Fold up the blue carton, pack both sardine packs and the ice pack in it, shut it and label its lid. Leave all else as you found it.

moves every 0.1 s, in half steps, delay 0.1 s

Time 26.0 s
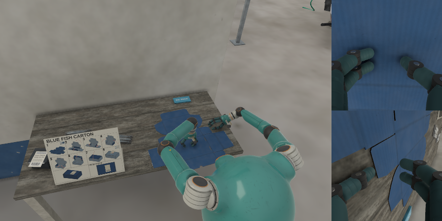C544 R590804521419557489443418492039t500472645i512527647m488527647e663751461 L543809479500600500404500470039t500529645i512473646m488472646e501738419

R481504496t500488502 L498520500
R481506494
R481506494t500491501
R485500496 Li500497502
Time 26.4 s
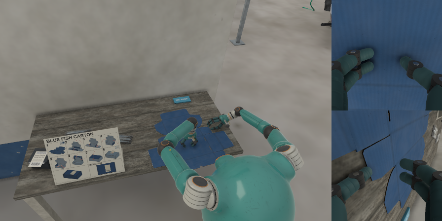C544 R587803520419557489443418492042t500468646i512527647m488527647e663752461 L543809479499600500404499470039t500529646i512473646m488472646e501738419

R487492495t500493501e506492503
R487486495t500496501
R487482495t500499501 Li500496502
R488478497t500504500
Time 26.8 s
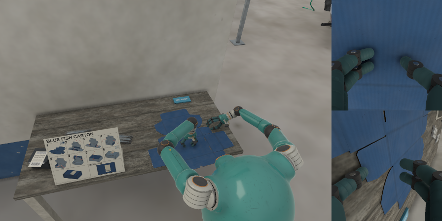C544 R585800520419558489443418492051t500459647i512527647m488527647e665750462 L543809479500600500404500470039t500529646i512473646m488472647e500738419

R484476498t500508500
R477472497t500511499 Lt500498500
R473470493t500513499 Li500495501
R467470490t500515498 Lm500498501
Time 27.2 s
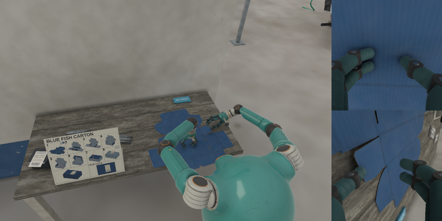C544 R584794520420558490442419492049t500462647i512527647m488527647e666747462 L543809479500600500405500470039t500530646i512474646m488473647e500738419

R464474486498500502500t500515498 Li500494502
R460478487t500512498 Lt500497500i500493502m500497501
R466484488498498500500t500506500
R496490500501498488500
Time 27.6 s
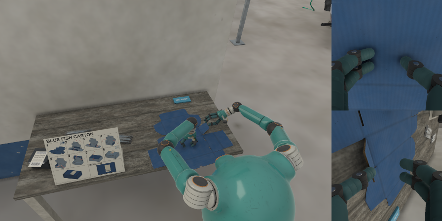C544 R579789518420559489442419492032t500478644i512527647m488527647e666745463 L543809479500600500405500470039t500529646i512474646m488473647e500738419

R530500513501500478500t500497502 Li500493502
R548522518502500480500t500495501
R548548516501500488500t500494501 Li500493502
R529568511
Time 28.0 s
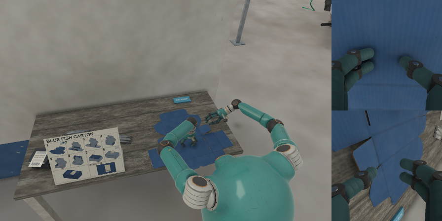C544 R585792520428569490432427490035t500475645i512527647m488527647e667743464 L543809479500600500405500470039t500529646i512473646m488472647e500738419

R511574507t500497500e481526496 Li500492502m500497500
R500550504e486514498
Re496504498
hold
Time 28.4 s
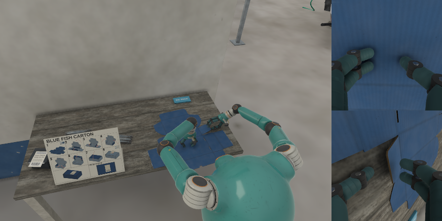C544 R588803521428569490432428490039t500472645i512527647m488527647e664746463 L543809479500600500405500470040t500529646i512473646m488471647e500738419

Li500492502
Lm500499501
Lm500500501
R500504504 Li500491502
hold
Lm500501500
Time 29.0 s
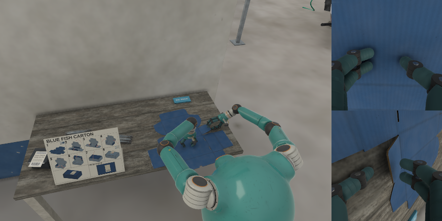C544 R588804521429569490431428490039t500471645i512527647m488527647e664746463 L543809479500600500405500470040t500529646i512473646m488471647e500738419

hold
hold
R482504498
R465504494500498500500 Lm500502500
R457502493 Li500490502
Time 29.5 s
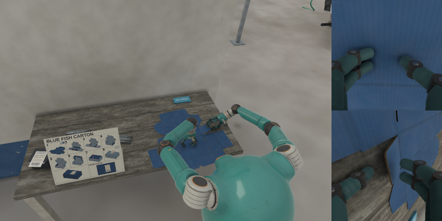C544 R584804520429569489431428490039t500471645i512527647m488527647e662747464 L543809479500600500405500470040t500529646i512473646m488471647e500738419

R459498493500498498500 Lt500498499
R459482491501498492500
R456462489504496483500 Lm500503500
R452456487504494481500 Lt500498500
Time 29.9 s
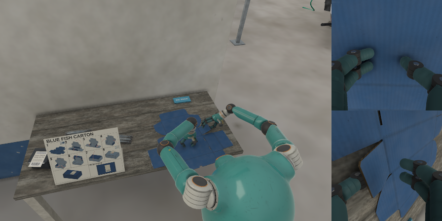C544 R575799518433574489427433487039t500471645i512527647m488527647e658743466 L543809479500600500404500470039t500529645i512473646m488471646e500738419

R444464482502490484500 Li500489502
R437478481501490488500
R437490481501490492500e447482510 Lm500503500
R439506479502492496500e448492504 Li500489502
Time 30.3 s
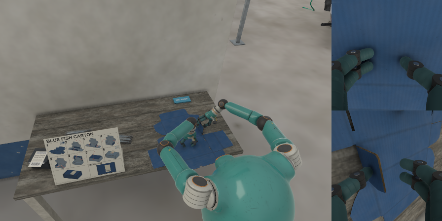C544 R563794513442580486422440481041t500470646i512527647m488527647e648738469 L543809479500600500404500470040t500529645i512473646m488471647e500738419

R441522481500494500500e449508498
R452544484498496502500t500502500e455524493
R469548490498498504500 Lm500503500
R494502501500498502500t500502500
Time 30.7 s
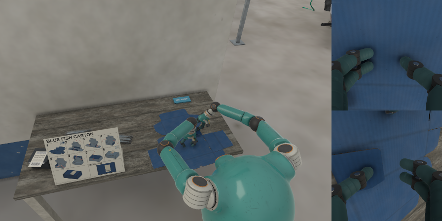C544 R552801509441579483424439479039t500472646i512527647m488527647e639742468 L543809479500600500404500470040t500529645i512472646m488472647e500738419

R515446506502500498500
R528424499 Lt500498501i500489503
R536430482500504500500t500499500
R540440465498504502500e581470501 Lm500503500
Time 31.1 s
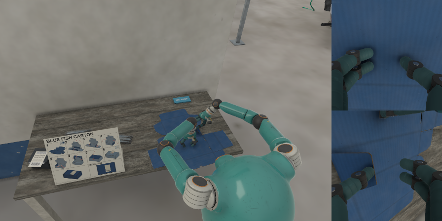C544 R558786507442580486423440479038t500472646i512527647m488527647e649735470 L543809479500600500404500470038t500528646i512471647m488474647e500738419

R539450457496504504500 Lm500500501
R525472471 Lt500500501m500498500
Li500490502
hold
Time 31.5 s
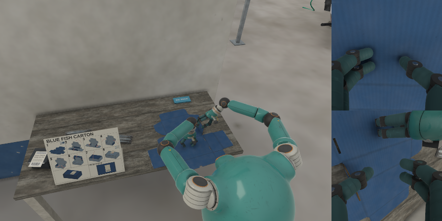C544 R563780501440579485423439481039t500471646i512527647m488527647e659732469 L543809479500600500404500470039t500528646i512472647m488473647e500738419

Lt500501500
hold
Li500491502
hold
R512504479500506504500
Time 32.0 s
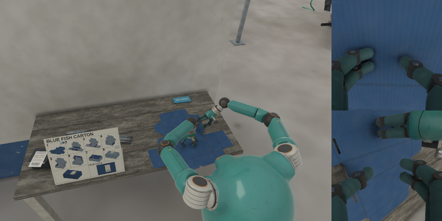C544 R563780501440579485424438481039t500471646i512527647m488527647e659732469 L543809479500600500404500470039t500529645i512472646m488473646e500738419

R529508442499512510500
R541512419497516512500
R542510412498518514500e596496461
R542510409498518514500
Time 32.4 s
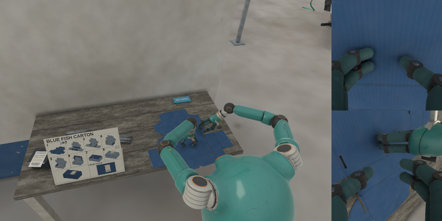C544 R569782488434574491426433489039t500471646i512527647m488527647e678733463 L543809479500600500404500470039t500529645i512472646m488473646e500738419

R542512409498516514500
R538520409498516514500
R530530410500516516500
R522540411500516516500
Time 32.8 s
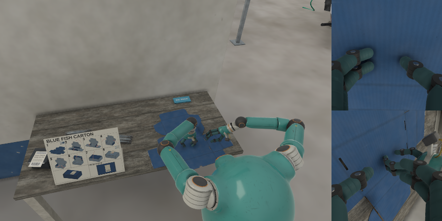C544 R578785468426567500433426498039t500471646i512527647m488527647e694733452 L543809479500600500404500470039t500529645i512472646m488473646e500738419

R516548410500516516500
R512554414500516516500
R511558418500516516500
R509572441501514512500 Li500490503
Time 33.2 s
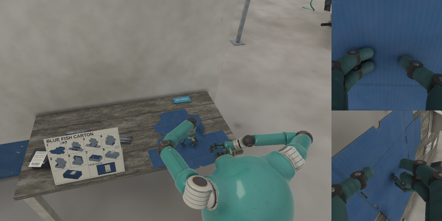C544 R581796446418556510445417507039t500471646i512527647m488527647e702751435 L543809479500600500404500470039t500529645i512472646m488473646e500738419

R506588467501508508500
R500574496
R494534519
R490508533
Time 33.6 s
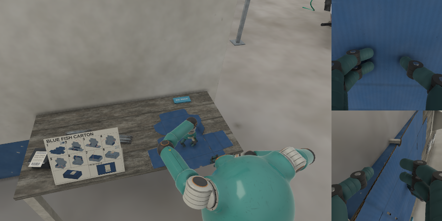C544 R581809443416552513448415508039t500471646i512527647m488527647e701761426 L543809479500600500404500470039t500529645i512472647m488473646e500738419

R490502535
R491482527500500496500
R492454521499500494500
R490438521499500490500
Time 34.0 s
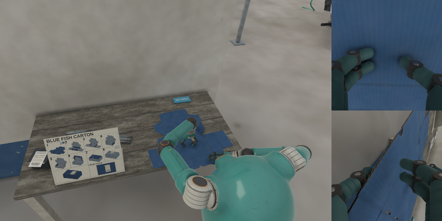C544 R579807449417554513447416508040t500471646i512527647m488527647e699758432 L543809479500600500404500470039t500529645i512472647m488473646e500738419

R487436530499500490500
R482440538499496490500
R478448549499492488500t500504499
R475460557499488488500t500506499
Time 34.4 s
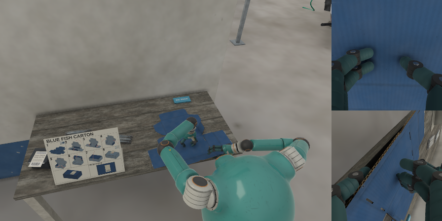C544 R577795455421560511440420508044t500466646i512527647m488527647e695748444 L543809480500600500405500470039t500529645i512472647m488473646e500738419

R473472564499484490500t500507499 Li500490502
R474488568501482492500t500508499
R472504568501482492500t500509499
R473520566501484494500t500509498
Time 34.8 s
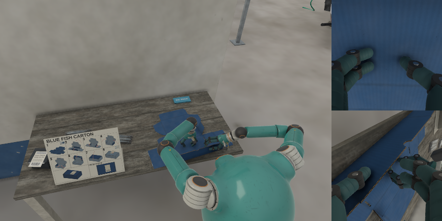C544 R572791467425567502433425502042t500469646i512527647m488527647e686738456 L543809480500600501405500470039t500528645i512471647m488473646e500738419

R475532561501484494500
R496516531502482498500 Lt500501501
R525480491502482504500t500499501 Li500492502
R548468462501482506500t500496502 L501520494t500502501
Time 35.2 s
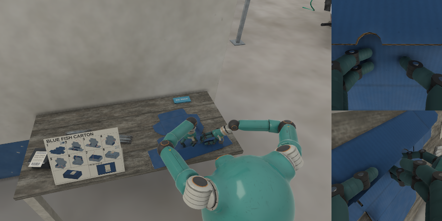C544 R570793475427568493432427494032t500479643i512527647m488527647e683737459 L543809480500600501405501470039t500528645i512470647m488473646e500738419

R558474447499480508500t500495502
R567492452499478508500t500495502 Li500494502
R574508463498480504500t500495501
R580520479498482502500t500496501
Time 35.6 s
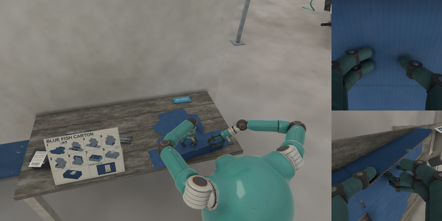C544 R583789464426565482437424484037t500474646i512527647m488527647e696733451 L543809480500600501405500470040t500528646i512470647m488473646e500738419

R582524494498484502500t500498500 Li500495502
R561520503 Lt500503500
R527510503500496500500
Li500495502
